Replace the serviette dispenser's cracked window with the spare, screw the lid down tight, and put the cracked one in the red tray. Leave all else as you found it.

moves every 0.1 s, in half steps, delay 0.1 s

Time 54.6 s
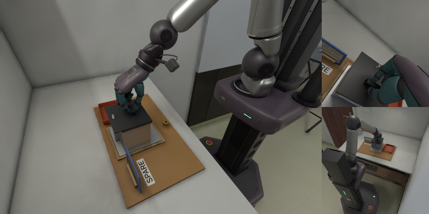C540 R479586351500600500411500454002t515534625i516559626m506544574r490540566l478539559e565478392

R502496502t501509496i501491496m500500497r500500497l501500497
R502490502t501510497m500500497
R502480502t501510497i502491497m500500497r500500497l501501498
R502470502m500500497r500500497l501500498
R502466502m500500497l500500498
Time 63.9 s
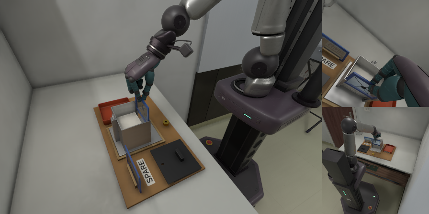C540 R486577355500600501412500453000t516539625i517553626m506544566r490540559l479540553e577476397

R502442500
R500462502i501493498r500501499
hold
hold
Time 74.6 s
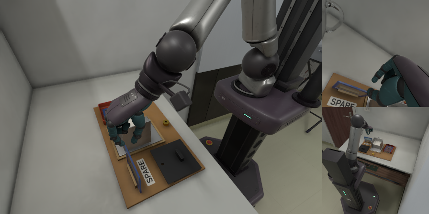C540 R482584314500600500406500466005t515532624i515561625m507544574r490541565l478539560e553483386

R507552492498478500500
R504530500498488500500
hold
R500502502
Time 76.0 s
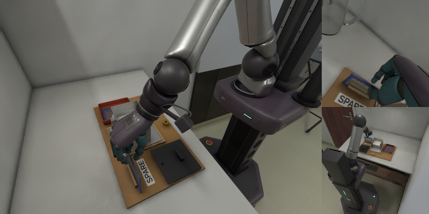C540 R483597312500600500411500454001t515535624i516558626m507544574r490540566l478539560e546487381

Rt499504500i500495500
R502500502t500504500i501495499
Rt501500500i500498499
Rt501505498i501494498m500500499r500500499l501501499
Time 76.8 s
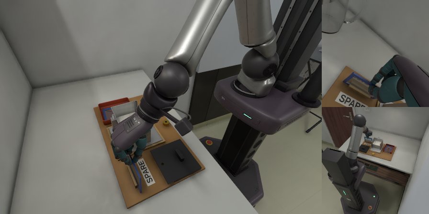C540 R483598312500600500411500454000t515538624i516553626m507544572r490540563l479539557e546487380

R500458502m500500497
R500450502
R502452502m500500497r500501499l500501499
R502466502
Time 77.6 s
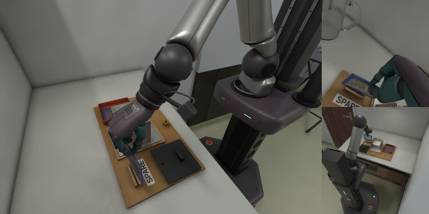C540 R483589312500600500411500454000t515538624i516553625m507544566r490541559l478540554e549485386

R500484502
R500468502
R500436502
R502412502500502500500
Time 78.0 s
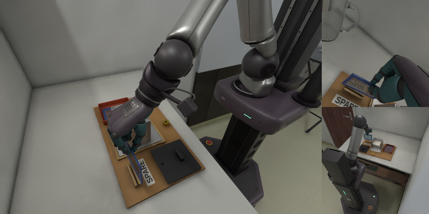C540 R483586312500600500411500454000t515538624i516553625m507544566r490541559l478541553e549485387

R501392508
R503392520500502500500
R505416548500502500500
R508448579500504502500
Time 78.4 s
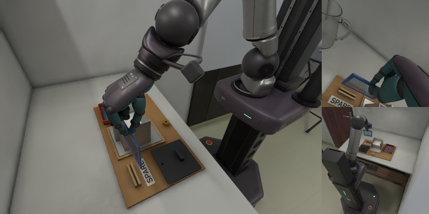C540 R483568314500600500411500455000t515538624i516553625m507544566r490541559l478541553e556481392

R510476609
R511490627500504502500e584482534
R510496637500504500500e587484524
R508500637e588486500
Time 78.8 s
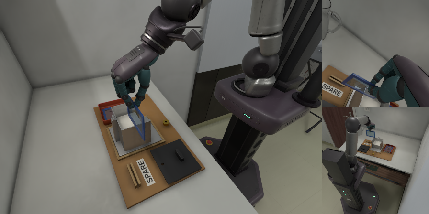C540 R485564332498600500410499457000t515538624i516553625m507544566r490541559l478541553e570477398

R507506623502504500500e577488481
R507512603e558494478
R505520569e527498492
R503526540e502500506
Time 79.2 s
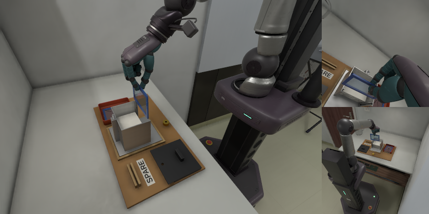C540 R486565352498600501409499459000t515538624i516553625m507544566r490541559l478541553e583475397

R503520516500500500500e493500510
hold
hold
hold
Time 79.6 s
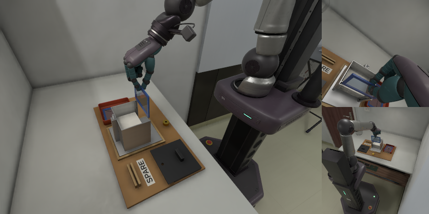C540 R486568355498600501409499459000t515538624i516553625m507544566r490541559l478541553e584475398

R500502502498500500500
R500506502496502500500
R500512502
R500514502
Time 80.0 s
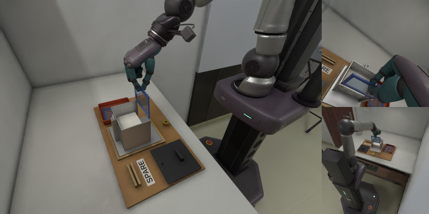C540 R486569356499600499409498459000t515538624i516553625m507544566r490541559l478541553e583476398

R502514500
R502514500
hold
hold
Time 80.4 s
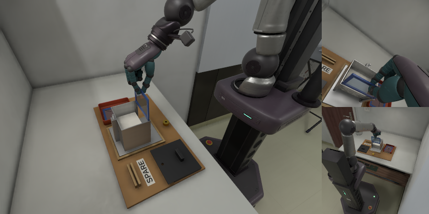C540 R486572355498600499408498460000t515538624i516553625m507544566r490541559l478541553e581476399

hold
R500500502
hold
hold
hold
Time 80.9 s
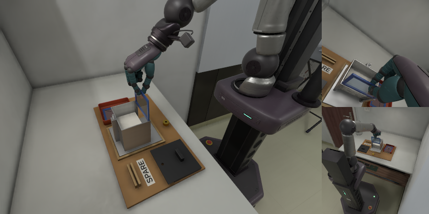C540 R486572355499600499408498460000t515538624i516553625m507544566r490541559l478541553e581476400

R502508502
R502520502
R500538500
R500550500
R500560500
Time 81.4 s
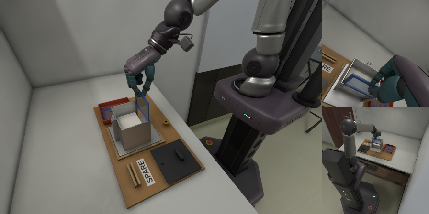C540 R486575356499600499408498460000t515538624i516553625m507544566r490541559l478541553e578476401

R502562502
R502560500
R502554500
R502540500
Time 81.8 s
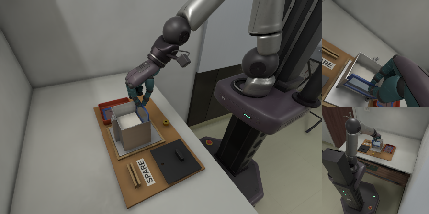C540 R486586356499600499408498460000t515538624i516553625m507544566r490541559l478541553e571478401

R500526502t500505499i500497499
R502512502t500502500i500499500
Rt500499500i500501500
R502500502t501497500i500503500
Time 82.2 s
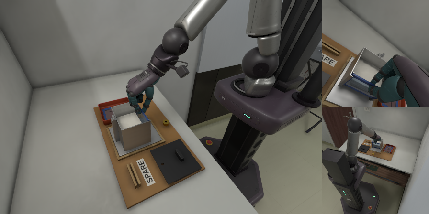C540 R486592355499600499408498460000t515538625i516554626m507544566r490541559l478541553e566478399

Rt500495500i499505500
Rt500492500i499509500m500500502r500500502l500500502
Rt500495500i499507500r500500503
Rt500498500m500500502r500500504
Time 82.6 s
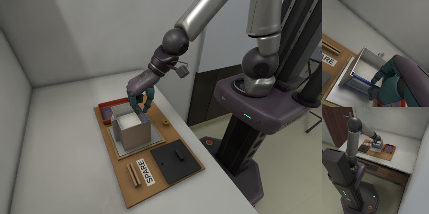C540 R486592356499600499408498460003t515533625i516559626m507544567r490541559l478541554e566478398

Rm500500502l500500502
Rm500500502r500500502
Rm500500502r500500502l500500502
Rm499500502r500500502
Rm499500502
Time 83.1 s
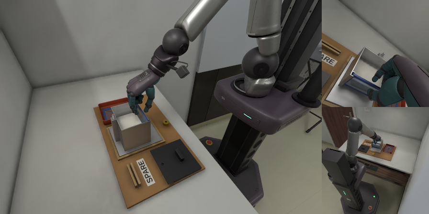C540 R486592355499600499408498460007t515531625i515563626m507544571r490541565l478541558e566478398

Rm500500502r500499501
Rm500500502r500499501l501499501
Rm500500502
Rm500500502
R500492500
R502482500l500499501
R508468497t500496500i500504500
R519456487500498500500
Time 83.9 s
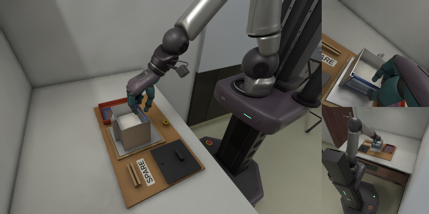C540 R486591355499600499409498460007t515531625i515563626m506543574r490540566l478539559e567478399

R540458469l501500500
R562470448502496500500
R583486432502494498500
R592496420500494498500
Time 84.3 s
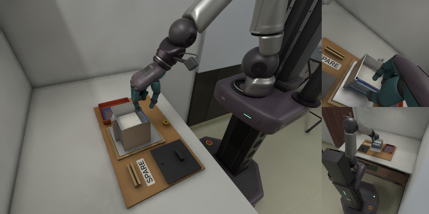C540 R491584351498600499409498459013t515527625i515567626m506544574r490540566l479539559e576476397

R596504419500494498500
R596514421500494498500
R585528432
R564544448
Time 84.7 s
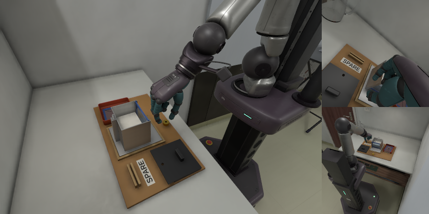C540 R507585337499600500411500455013t515527625i515567626m506544574r490540566l479539559e585475391

R545558463498498498500
R528568476
R515574487
R508576495e407520475
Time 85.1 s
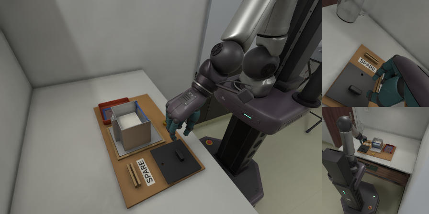C540 R517593329500600500411500454013t515527625i515567626m506544574r490540566l479539559e578476389

R504564498
R502546498
R500524500
hold
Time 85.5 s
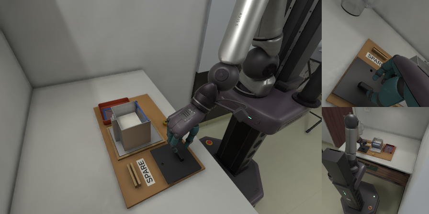C540 R518605328501600500411501454013t515527625i515567626m506544574r490540566l479539559e564479386

hold
hold
hold
R500506500
R500514500
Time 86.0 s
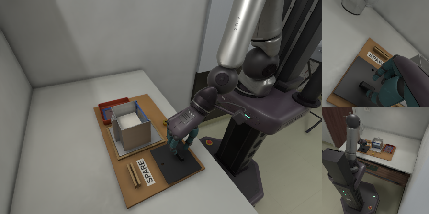C540 R518606328500600500411500454013t515527625i515567626m506544574r490540566l479539559e562480385

R500524500
R500532502500502502500t500507500i500494500
R502530502
R502524502t500506500i500494500
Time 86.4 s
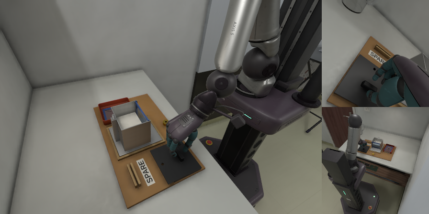C540 R518610328500600500411500454011t515528625i515566626m506544574r490540566l479539559e556482385

Rt500505500i500494500
Rt500505500i501494500
Rt500501500i500496500
Rt501505498i501494498m500500499
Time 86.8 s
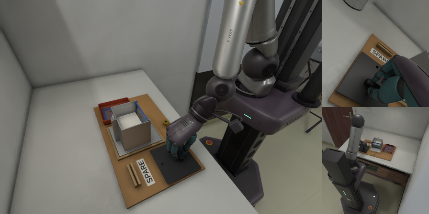C540 R518613328500600500411500454002t515534625i515559626m506544574r490540566l479539559e551484384

Rt501509496i502490496m500500497r500500497l500500498
Rt501512496i502490496l501500497
R502498502i502489496m500500497r500500497
R500490502m500500497r500500497l501501497
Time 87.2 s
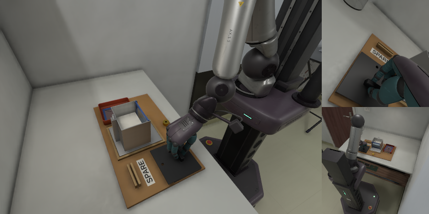C540 R518613328500600500411500454001t515535624i516558626m506544572r490540564l479539558e551484384

R500482502m500500497r500500497
R500470500m500500497r500500497l500500498
R502466500m500500497r500500497l500500498
R502466502
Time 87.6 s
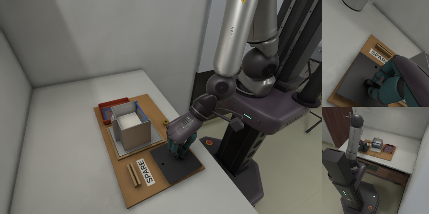C540 R517611328500600500411500454001t515535624i516558626m507544569r490540561l479540555e555482385

R502474502m500500497r500501497l500501498
hold
Rt502511497m500500497
Rm500501498r500501499l500501499
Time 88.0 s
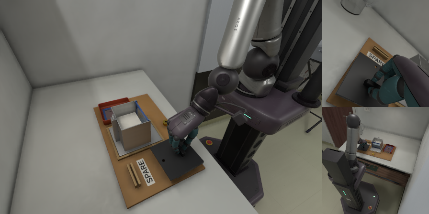C540 R518606328500600500411500454001t515535624i516558626m507544565r490541557l479540552e562480385

hold
hold
R500486502m500500499r499501499
R500472502
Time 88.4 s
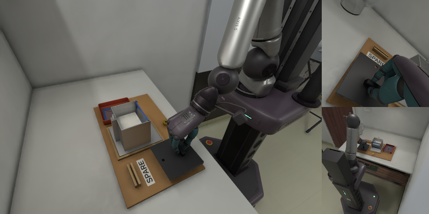C540 R518606328500600500411500454001t515535624i516558626m507545563r490541557l478541551e562480385

R500452502500500498500
R502436502
R500424500500502498500
R500420500
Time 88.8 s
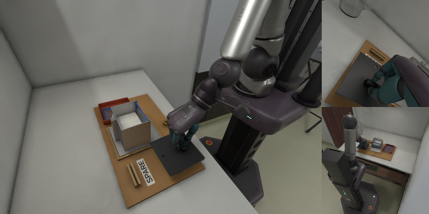C540 R517600329500600501411501455001t515535624i516558626m507545562r490542556l478542551e571477387

R500422500
R500422502502500498500
R487426509
R471430518
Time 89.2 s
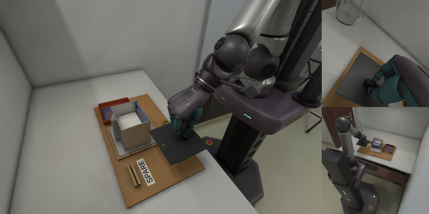C540 R517586329500600501410501456001t515535624i516558626m507545562r490542556l478542551e586475390

R443450534500500496500
R418472548
R399490561500500496500
R391498567502500498500
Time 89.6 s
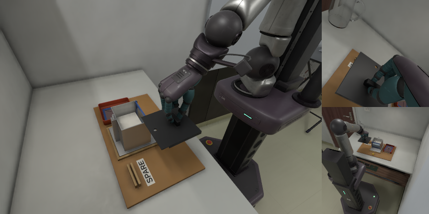C540 R509577333502600502410503456001t515535624i516558626m507545562r490542556l478542551e590475390

R389498568502500498500
R391498567
R401500561502502498500e422512525
R416504552
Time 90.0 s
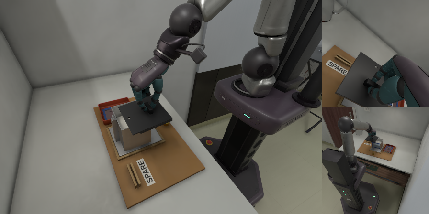C540 R490577344504600503410505456001t515535624i516558626m507545562r490542556l478542551e578476392

R445512534
R471518520
R489514507
hold
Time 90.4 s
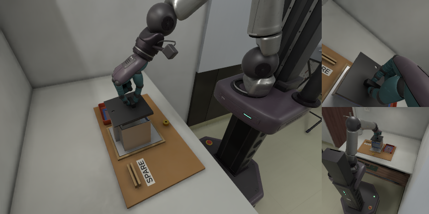C540 R479579351505600503410506457001t515535624i516558626m507545562r490542556l478542551e567478395

hold
hold
R502504502
R502510502
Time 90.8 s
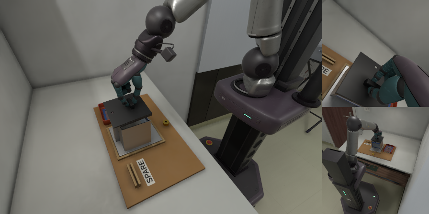C540 R478580351505600503410506457001t515535624i516558626m507545562r490542556l478542551e566478396

R502516502500498500500
R502518502
R502518502
R502516500500500502500
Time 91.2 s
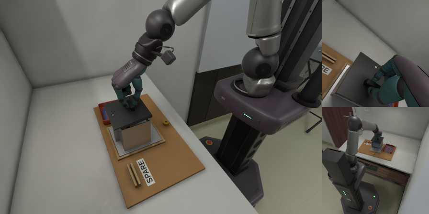C540 R478582351505600503410506456001t515535624i516558626m507545562r490542556l478542551e565479396

R504512500498500504500
R504508500498500506500
R504504504498500506500
R504502504497500508500
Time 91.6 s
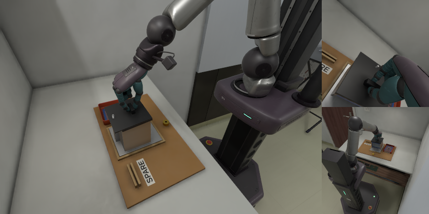C540 R478585351503600503410504456001t515535624i516558626m507545562r490542556l478542551e564479396

R504504502495500508500
R504504502496500506500
R502504502496500506500
R502504502t502508498i501492498r500501500
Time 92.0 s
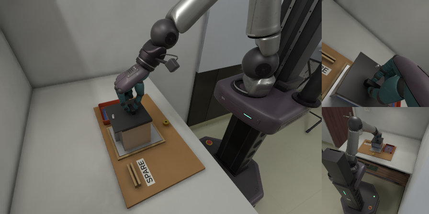C540 R479586352499600501410500456001t515535624i516558626m507545562r490542556l478542551e564479396

R504502502498500504500t501503499i500497499
Rt500499500i500501500r500499500
Rt500497500i500503500r500499500
Rt500495500i500505500
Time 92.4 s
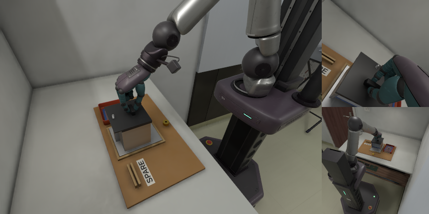C540 R479586352497600499410497456003t515534625i516559626m507545562r490542556l478542551e565479396

Rt500491500i499509499m500499505r500500503l500499501
Rt500493500i499507500m500499504r500499504l501498505
Rt500496500i499504500m500499507r500499507l500499504
Rm500500504l500499503
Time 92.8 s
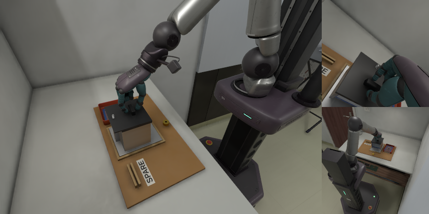C540 R479587352497600499410497456014t515526625i515567625m507544566r490541559l478540553e565479396

Rr500500504l500500502
Rm500500502
Rm500500502r500500502l501500502
hold
Rm499500502l500500502
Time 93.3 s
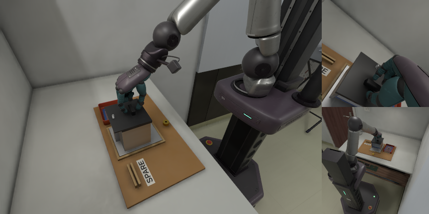C540 R479587352497600499410497456015t515525625i515568626m507543571r490540565l478540557e565479396

Rm499500502
Rm500500502l500500501
Rm500500502
R502492500
R502482500
R504470502t500496500i500504500
R512460507500496500500
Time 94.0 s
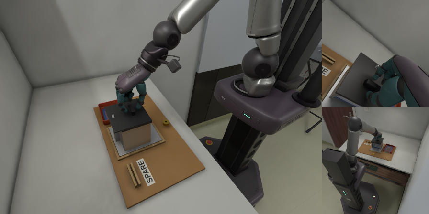C540 R479586352497600499410497456015t515525625i515568626m506543574r490540566l478539559e565479396

R527462516500488500500
R548474525500478500500e552492528
R568488537502470498500e561492522
R581496544502464498500e570490505
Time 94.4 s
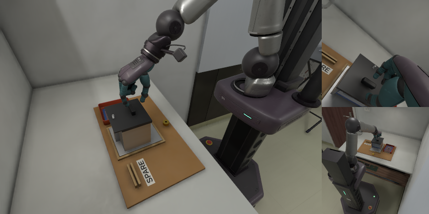C540 R482580354497600499413497451021t515522625i515572626m506543574r490540566l478539559e572477400

R587500546502460498500e576490477
R589504546500456498500e572490449
R583510542498456498500e554494444
R572522535498454500500e522498477
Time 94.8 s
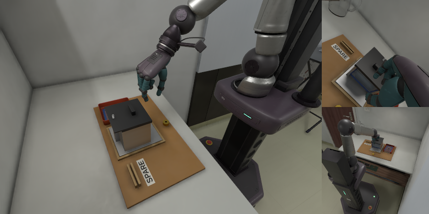C540 R497580361498600501426499433021t515521625i515572626m506543574r490540566l478539559e585475397

R554540530500454500500
R535560520500454498500
R519578513500454498500
R508588507500456498500
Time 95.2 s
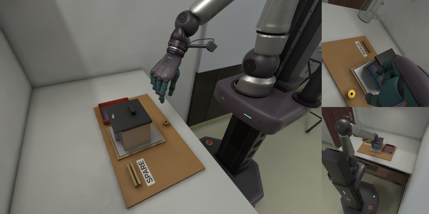C540 R507586366498600500447499415021t515521625i515572626m506543574r490540566l478539559e585476400

R502592502500458498500
R500588500502460498500
R502578498502464498500
R502556500502474500500
